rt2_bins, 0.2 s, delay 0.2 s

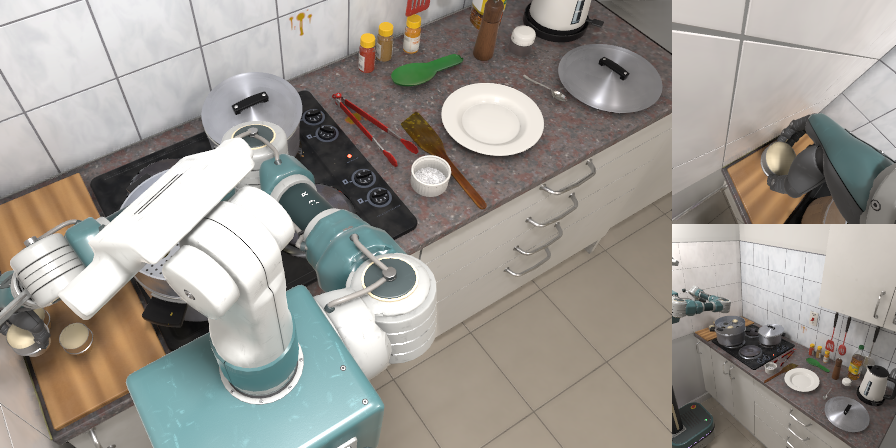R 403 255 243, -8 14 -99, 85 53 1, 48, tips 15 13 124, 24 76 126, 6 76 125, -10 43 56, -22 42 51. Base. Camera -178 56 1084, 49 -30 -82, -52 -85 -1

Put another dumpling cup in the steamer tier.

0 133 90 127 128 130 133 168 128 128 128 128 128 128 128 128 128 128 128 128 128 128 128 128 128 128
